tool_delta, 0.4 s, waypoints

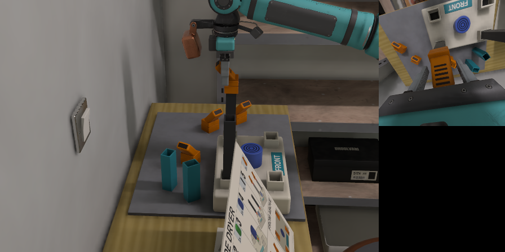R 86 585 1330, -1 100 0, -9 0 -100, 68. Base. Camera 873, -1 49 87, 100 2 0

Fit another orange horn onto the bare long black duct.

R502492439500499497500 B500500500
